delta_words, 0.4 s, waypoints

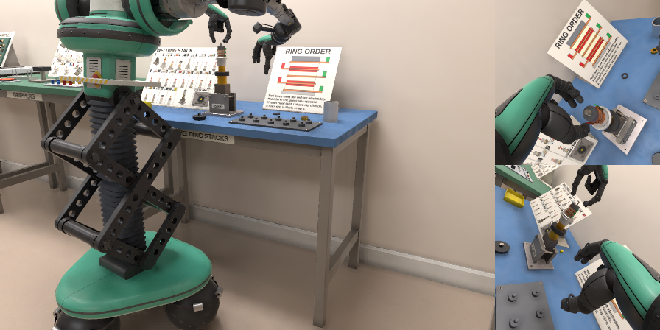R 50 88 1490, -16 92 35, -37 -39 84, 72, tips 15 4 125, 23 90 126, 6 93 125, -10 40 66, -21 39 59. L -110 -2 1677, 0 100 0, -85 0 -52, 36, tips 15 -21 124, 24 -73 126, 6 -72 125, -10 -40 66, -21 -39 60. Base. Camera 1049, 0 30 95, 100 1 0

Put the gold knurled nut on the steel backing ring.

R right 99 down 77 away 27 tipnear 12 ccw 5 tipright 7 close 28t500512500i500488500m500481500r500500500l499500499 L left 88 up 17 away 60 tipnear 1 cw 29 close 1t500500500r500500500l500500500 B500500500
